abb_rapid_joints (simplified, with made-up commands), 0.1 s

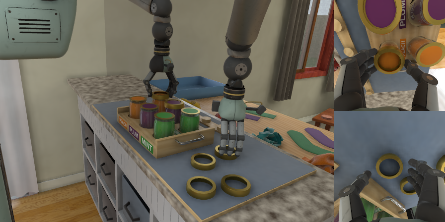R joints 98 37 -127 96 -58 4 -87, 529 -254 53, -1 0 -100, -59 -81 0, 86, tips 0 -53 145, 23 51 147, 0 51 146, -23 50 147. L joints 101 21 -114 104 -68 5 158, 492 82 132, 0 0 -100, -97 24 0, 66, tips 0 42 145, 23 -35 147, 0 -41 147, -23 -35 146. Torso joints 840. Camera -21 -736 399, 52 78 -34, 84 -54 4
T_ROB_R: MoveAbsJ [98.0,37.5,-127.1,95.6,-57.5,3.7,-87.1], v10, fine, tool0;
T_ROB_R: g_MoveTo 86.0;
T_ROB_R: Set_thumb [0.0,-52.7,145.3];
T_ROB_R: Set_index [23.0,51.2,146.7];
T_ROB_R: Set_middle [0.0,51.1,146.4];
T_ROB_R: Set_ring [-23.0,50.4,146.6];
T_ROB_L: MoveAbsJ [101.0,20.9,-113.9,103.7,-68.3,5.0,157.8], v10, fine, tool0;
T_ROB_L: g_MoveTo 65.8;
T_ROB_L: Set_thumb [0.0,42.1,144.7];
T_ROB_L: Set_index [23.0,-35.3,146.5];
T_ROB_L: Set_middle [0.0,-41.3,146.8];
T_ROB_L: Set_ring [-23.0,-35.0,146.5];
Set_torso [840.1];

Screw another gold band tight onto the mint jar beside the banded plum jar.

T_ROB_R: g_MoveTo 85.7;
T_ROB_R: Set_thumb [0.0,-52.5,145.4];
T_ROB_R: Set_index [23.0,51.1,146.8];
T_ROB_R: Set_middle [0.0,50.7,146.4];
T_ROB_R: Set_ring [-23.0,50.7,146.4];
T_ROB_L: MoveAbsJ [100.6,20.7,-114.3,103.3,-67.8,4.7,155.7], v40, fine, tool0;
T_ROB_L: g_MoveTo 51.1;
T_ROB_L: Set_thumb [0.0,22.0,141.6];
T_ROB_L: Set_index [23.0,-26.2,145.4];
T_ROB_L: Set_middle [0.0,-27.3,144.9];
T_ROB_L: Set_ring [-23.0,-24.8,144.3];
